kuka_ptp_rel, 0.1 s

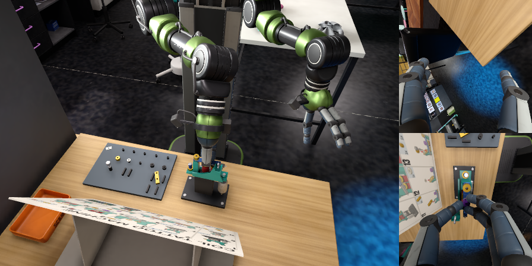R joints -39 22 79 -21 -70 -144, 545 106 1023, -5 0 -100, -100 -7 5, 2, tips 0 -13 145, 12 10 147, -12 4 146. L joints 29 -16 118 0 -97 0, 412 404 1009, 61 33 -72, -63 -34 -70, 126, tips 0 75 145, 12 -74 147, -12 -74 147. Torso joints 816. Base. Camera 952 164 1533, -68 -13 -72, -20 98 1

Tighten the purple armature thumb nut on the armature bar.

R: PTP_REL {A1 -0.94, A2 1.10, A3 -1.67, A4 -4.90, A5 -3.52, A6 9.14}
R: GRIP(0.0)
R: SET_thumb({thumb_x 0.0, thumb_y 3.4, thumb_z -2.1})
R: SET_index({index_x 0.0, index_y -2.9, index_z -1.3})
R: SET_middle({middle_x 0.0, middle_y -2.3, middle_z -1.2})
